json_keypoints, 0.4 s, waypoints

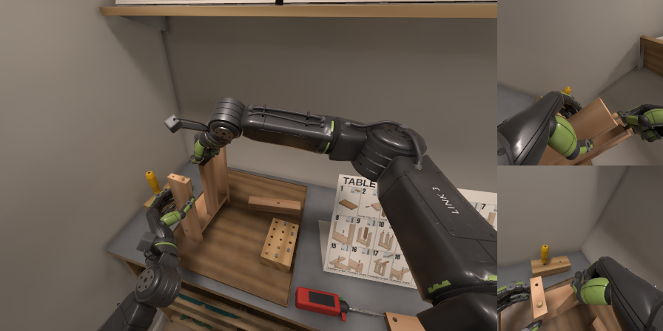R 576 14 281, 0 24 -97, 99 15 4, 0, tips 35 65 102, 21 42 64, 6 40 63, -9 37 59, -22 38 54. L 522 78 226, 79 -61 0, -61 -79 -1, 53, tips 15 -12 124, 22 -80 125, 4 -81 125, -12 -81 122, -27 -76 109. Base. Head -13 38. Camera 104 -20 633, 77 -17 -61, -22 -98 0
{"right": {"points": [575.9, -14.6, 397.6, 566.5, 12.8, 280.8, 586.3, 15.7, 281.6], "thumb": [34.6, 64.9, 102.0], "index": [20.7, 41.9, 63.7], "middle": [6.0, 39.9, 62.8], "ring": [-9.5, 37.4, 58.6], "little": [-21.6, 37.8, 54.5]}, "left": {"points": [426.7, 151.2, 225.9, 499.8, 49.2, 225.7, 544.3, 107.4, 226.4], "thumb": [14.6, -12.1, 124.3], "index": [21.7, -80.0, 125.3], "middle": [4.0, -80.7, 125.1], "ring": [-12.3, -81.2, 121.7], "little": [-27.3, -75.6, 109.1]}, "base": [0.0, 0.0, 0.000], "head": [-0.222, 0.659]}

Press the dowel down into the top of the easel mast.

{"right": {"points": [574.1, -14.8, 367.8, 560.5, 12.5, 251.3, 580.3, 15.4, 251.3], "thumb": [34.2, 65.1, 101.8], "middle": [5.2, 39.7, 66.6], "ring": [-9.5, 37.4, 58.4], "little": [-22.0, 37.5, 55.1]}, "left": {"points": [427.2, 152.0, 225.5, 504.7, 55.9, 225.5, 540.4, 102.5, 225.7], "thumb": [19.4, -65.3, 103.2], "index": [20.5, -49.6, 117.2], "middle": [4.4, -63.4, 121.2], "ring": [-11.4, -72.7, 120.3], "little": [-27.3, -75.9, 109.1]}, "base": [-0.1, 0.0, 0.000]}
